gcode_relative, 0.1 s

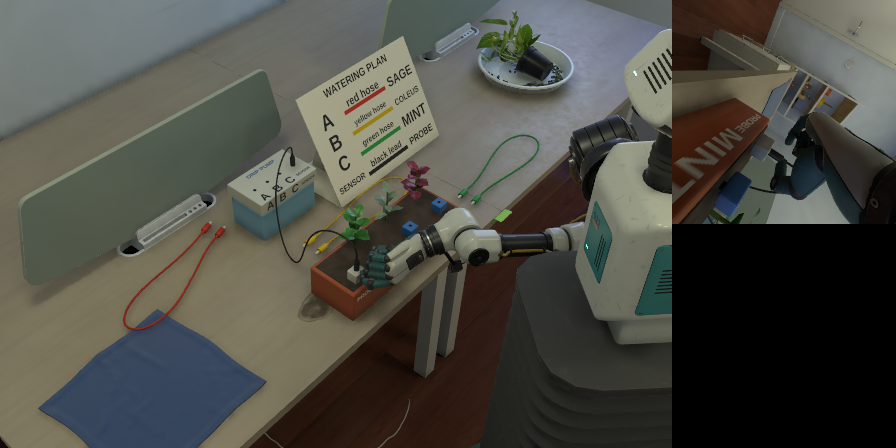R 428 -280 135, 87 -42 -26, 40 91 -13, 15, tips 17 26 106, 17 68 108, 6 43 73, -10 40 64, -22 39 58. Base. Camera 539 855 1296, -4 -74 -68, -100 5 0

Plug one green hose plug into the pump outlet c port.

G91 G1 X-7.6 Y4.9 Z13.1 A0.5 B-0.5 C0.0 S14.9
M100 (middle) 0.6 -0.1 1.2
